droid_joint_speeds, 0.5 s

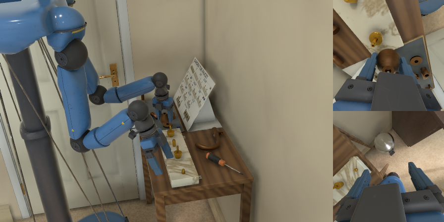R joints 40 -10 140 0 -108 0, 330 -426 219, 29 -24 -93, -64 -77 0, 94. L joints -24 12 99 -8 -108 -115, 485 66 123, 9 10 -99, -69 72 1, 54. Torso joints 771. Base. Camera 52 -1477 1009, 24 85 -47, 95 -30 -6

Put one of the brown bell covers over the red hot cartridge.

[0.00, 0.00, 0.00, 0.00, 0.00, 0.00, 0.00, -0.27, 0.11, -0.13, -0.05, 0.00, 0.26, 0.52, 0.000, 0.000, 0.000, 0.000]
